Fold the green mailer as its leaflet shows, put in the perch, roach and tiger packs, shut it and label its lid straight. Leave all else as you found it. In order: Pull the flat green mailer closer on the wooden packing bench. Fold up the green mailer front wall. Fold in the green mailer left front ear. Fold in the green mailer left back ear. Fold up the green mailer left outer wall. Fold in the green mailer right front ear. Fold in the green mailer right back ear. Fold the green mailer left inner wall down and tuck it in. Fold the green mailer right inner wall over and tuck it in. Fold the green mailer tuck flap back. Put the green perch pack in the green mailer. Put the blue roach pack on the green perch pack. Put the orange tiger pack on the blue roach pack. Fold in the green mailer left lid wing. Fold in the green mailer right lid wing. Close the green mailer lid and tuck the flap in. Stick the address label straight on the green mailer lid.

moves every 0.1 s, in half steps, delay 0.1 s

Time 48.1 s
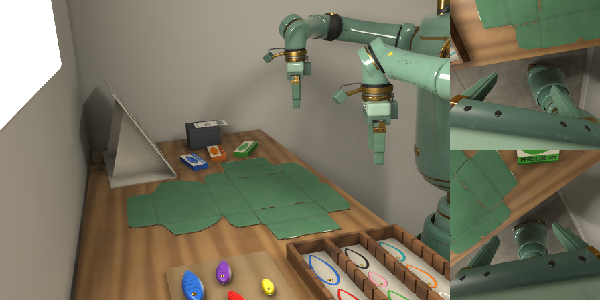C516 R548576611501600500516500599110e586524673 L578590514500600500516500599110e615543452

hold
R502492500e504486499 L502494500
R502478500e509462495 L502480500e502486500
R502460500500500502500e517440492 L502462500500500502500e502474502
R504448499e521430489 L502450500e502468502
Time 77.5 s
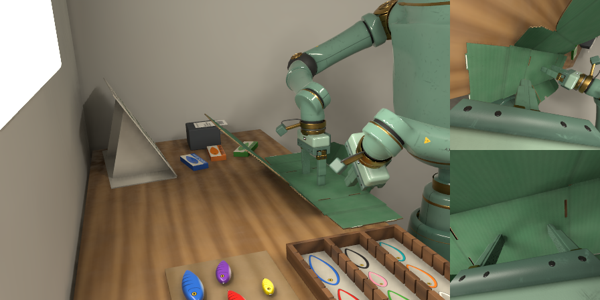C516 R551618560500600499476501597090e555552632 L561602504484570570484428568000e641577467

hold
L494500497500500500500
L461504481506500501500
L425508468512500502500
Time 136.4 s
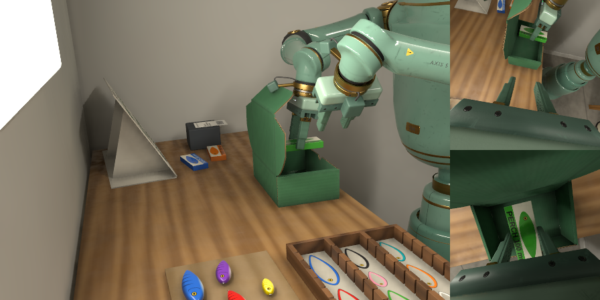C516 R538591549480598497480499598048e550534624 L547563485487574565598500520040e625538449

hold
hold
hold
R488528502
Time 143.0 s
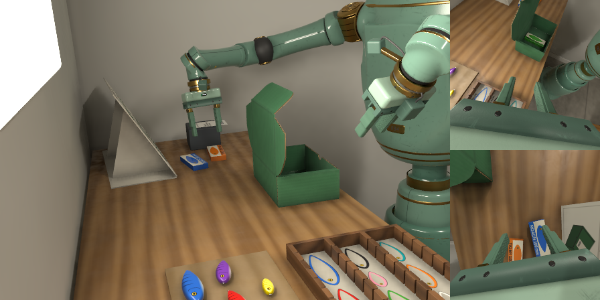C516 R478593602509598481409501459069e526539661 L562563471470575559589500546040e647538457

R440524551
R462514532
hold
hold
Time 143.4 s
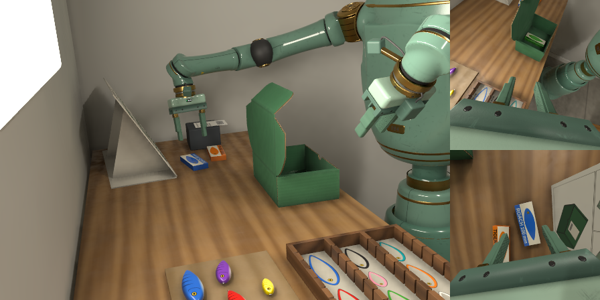C516 R465598613509598481409501459069e525540656 L562563471470575559589500546040e647538457

hold
R496534499
R491570495500498502500
R495586493
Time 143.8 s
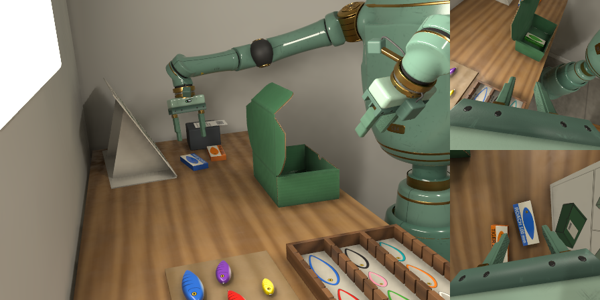C516 R465599613509598481409500460069e525541655 L562563471470575559589500546040e647538457

R499580494
R499556496
R500528498
R500508500
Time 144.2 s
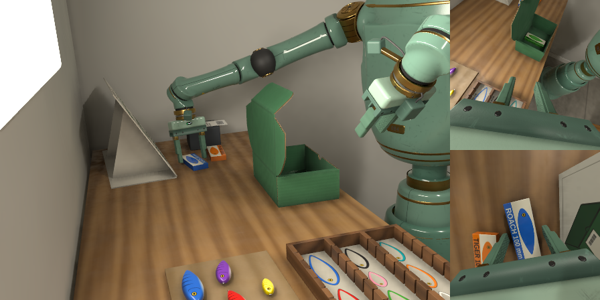C516 R464616612509598481409500459069e526548647 L562563471470575559589500546040e647538457

hold
hold
R500500500500500500489
hold
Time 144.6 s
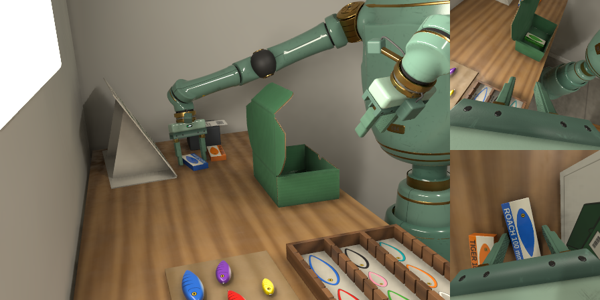C516 R464618612508598481409499459069e526548647 L562563471470575559589500546040e647538457

hold
hold
R500498502500500500478
hold
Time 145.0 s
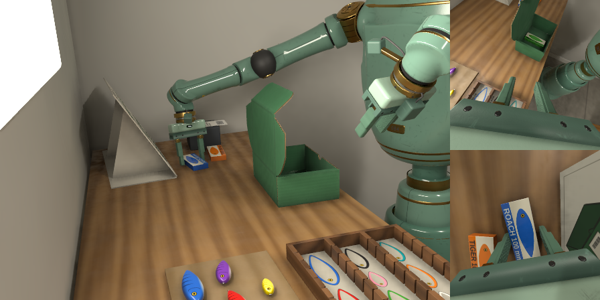C516 R464618611508598481409500459058e526548646 L562563471470575559589500546040e647538457

hold
hold
R502498500
hold
hold
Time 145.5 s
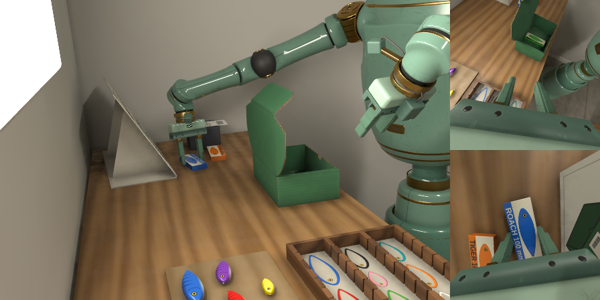C516 R464618611508598481409500459048e526548646 L562563471470575559589500546040e647538457

R502452500
R504406499500504500500
R521388503500512500500e502454570
R543396504498522500500
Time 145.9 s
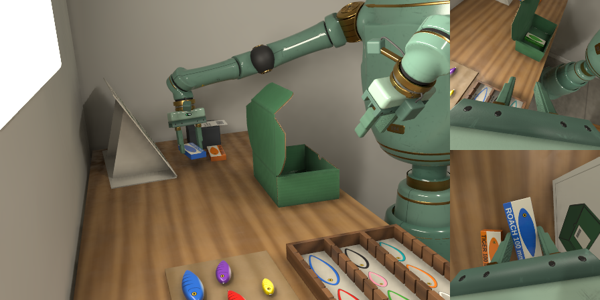C516 R464609611507598481408499460048e526545652 L562563471470574559589500546040e647538457

R568414507498534498500
R588432510499544496500
R604458510499546496500
R612478508498544498500
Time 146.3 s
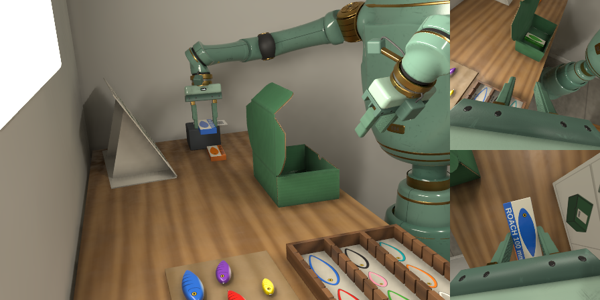C516 R479589613501598480401499487048e530536672 L562563471470574559589500545040e647538457

R615490510498544498500
R614494508499546496500
R613496500499546496500
R611498486498546498500
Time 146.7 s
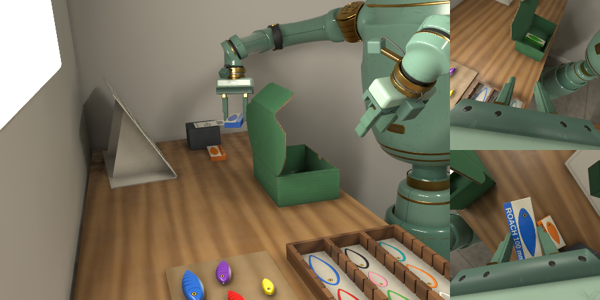C516 R500587615495598480401499516048e540530688 L562563471470574559589500545040e647538457

R604500461498548498500
R590500435500548498500
R573502413500546500500
R559504405498546500500
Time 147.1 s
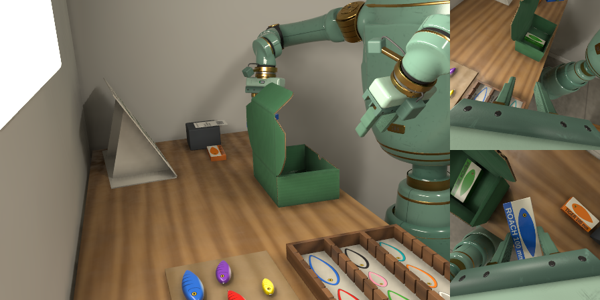C516 R523587605489598483415499552048e541530688 L562563471470575559589500546040e647538457

R557502401498546500500e438536388
R555502401498546500500e442524373
R540504397498546500500
R523506392498546498500
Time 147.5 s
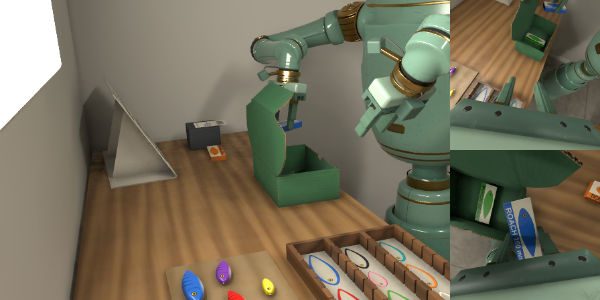C516 R535588584483598487436499577048e528538665 L562563471470575559589500546040e647538457

R513506389498544498500
R510508387498544500500
R511508389498546500500
R510506398498542500500
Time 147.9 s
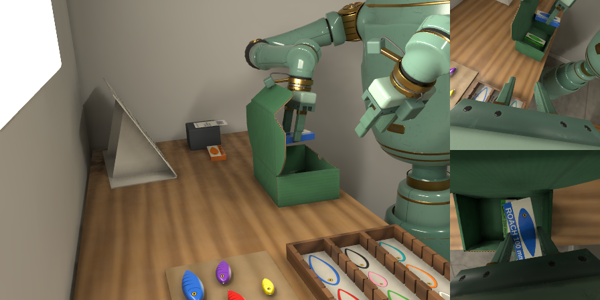C516 R537590561480598493465499594048e522539636 L562563471470575559589500546040e647538457

R507502434498526500500
R503500477
hold
hold
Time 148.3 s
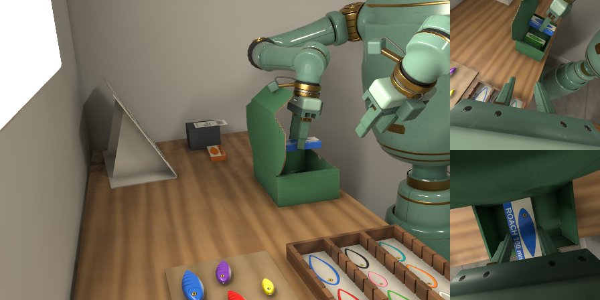C516 R538591549479598496480499598048e524537619 L562563471470575559589500546040e647538457

hold
R500500500500502500500
R494512501e503518504
R482534503
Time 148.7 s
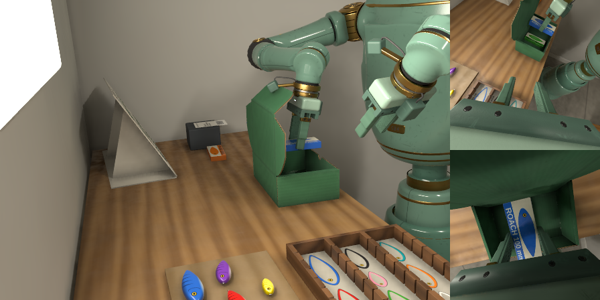C516 R538591549480598496481500598048e524537619 L562563471470574559589500546040e647538457

R478552503
R484558502
R492560501
R498562500
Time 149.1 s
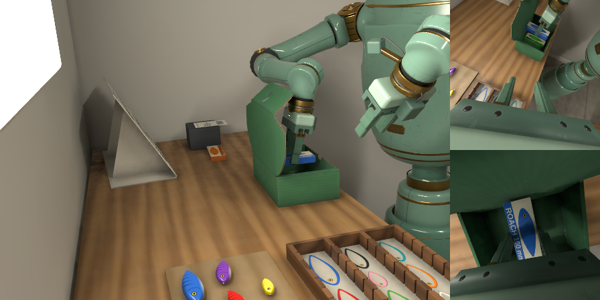C516 R534602550480598496481500598048e525545621 L562563471470575559589500546040e647538456

R500554500
R502542502
R502524502498500500510
R500508502
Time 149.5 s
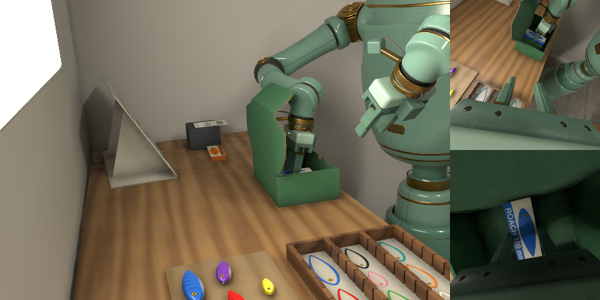C516 R534613549480598496481500598050e528552622 L562563471470575559589500546040e647538456

R500502502500500500507
hold
R502498500
hold
hold
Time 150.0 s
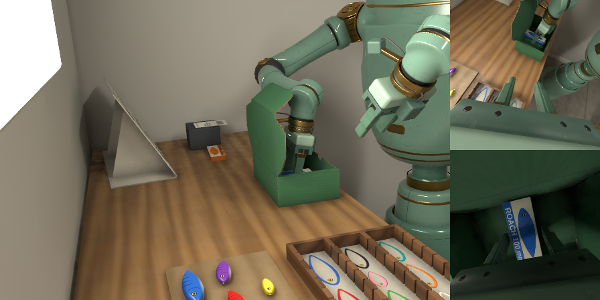C516 R534614550480598496481500598066e528553622 L562563471470575559589500546040e647538456

hold
R508454501
R517408506
R517388520500494500500
R515398538500486500500
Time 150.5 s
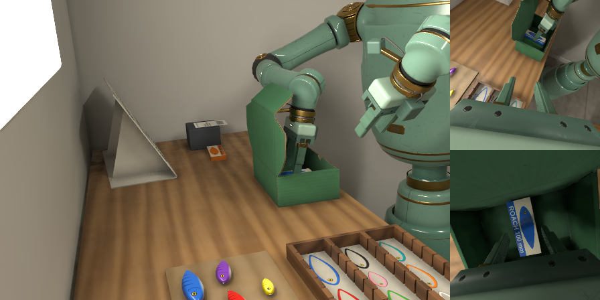C516 R536604550480598496481500598066e526547622 L562563471470574559589500546040e647538456

R506428570502476500500e481460567
R497458597502464500500
R494482612502458500500
R490494613502458500503
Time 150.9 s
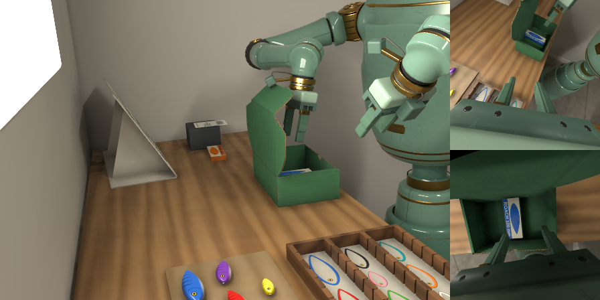C516 R537588563480598492464501593066e522539636 L562563471470574559589500546040e647538457

R479500610502456500500
R469502607502454500500
R458500607504456499500
R452498606502456500500
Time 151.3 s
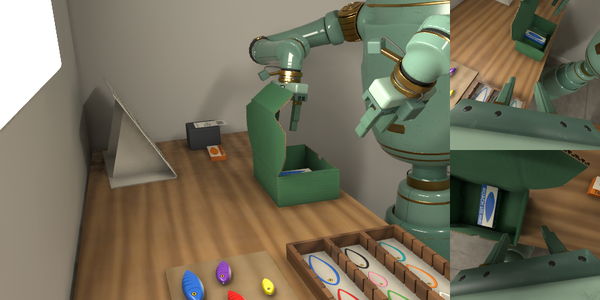C516 R534588583483598486439501579066e528538665 L562563471470574559589500546040e647538457

R447496600502456500500
R440496593502456500500
R429498587502454500500
R422500580502454500500
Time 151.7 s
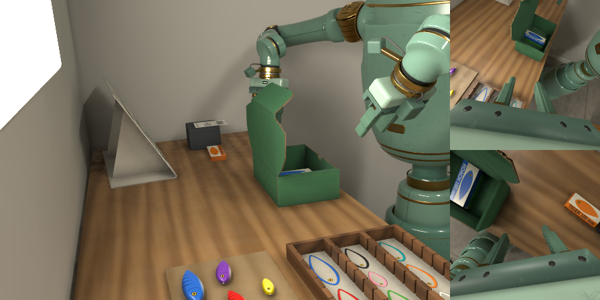C516 R522587607489598482415500553069e541530688 L562563471470574559589500546040e647538457

R415502569500456500500
R408504561500456500500
R407516555500456502500
R408528551502454502500
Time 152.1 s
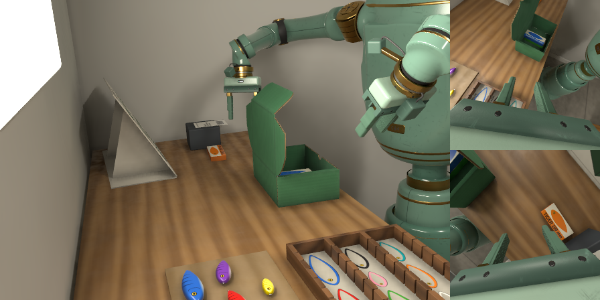C516 R506587621495598479404501526069e546526694 L562563471470574559589500546040e647538457

R414544548502454502500
R425554541500458500500
R455540524500474502500
R485516510502490502500
